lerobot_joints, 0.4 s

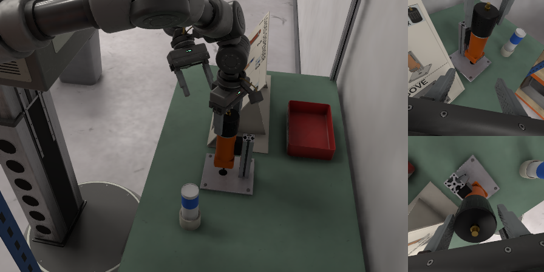R joints 111 -2 -132 88 -48 22 -155, 545 -54 991, 0 0 -100, -42 -91 0, 73. L joints 44 38 -56 135 -61 -45 -83, 444 71 988, 48 -61 -63, -78 -62 0, 70. Torso joints 801. Base. Camera 628 -846 1704, -13 71 -70, 98 20 2
{"right_j1.pos": 111.2, "right_j2.pos": -1.7, "right_j3.pos": -132.0, "right_j4.pos": 88.3, "right_j5.pos": -48.1, "right_j6.pos": 22.4, "right_j7.pos": -154.6, "right_grip.pos": 66, "left_j1.pos": 44.3, "left_j2.pos": 37.6, "left_j3.pos": -56.1, "left_j4.pos": 135.5, "left_j5.pos": -60.7, "left_j6.pos": -45.1, "left_j7.pos": -82.7, "left_grip.pos": 64, "t1.pos": 800.6, "forward.pos": 0.0, "left.pos": 0.0, "turn_left.pos": 0.0}

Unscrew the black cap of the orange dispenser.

{"right_j1.pos": 109.9, "right_j2.pos": -0.9, "right_j3.pos": -129.6, "right_j4.pos": 87.6, "right_j5.pos": -50.9, "right_j6.pos": 21.5, "right_j7.pos": -142.6, "right_grip.pos": 64, "left_j1.pos": 44.4, "left_j2.pos": 37.5, "left_j3.pos": -56.1, "left_j4.pos": 135.4, "left_j5.pos": -60.8, "left_j6.pos": -45.1, "left_j7.pos": -82.7, "left_grip.pos": 64, "t1.pos": 800.6, "forward.pos": 0.2, "left.pos": 0.0, "turn_left.pos": 0.0}
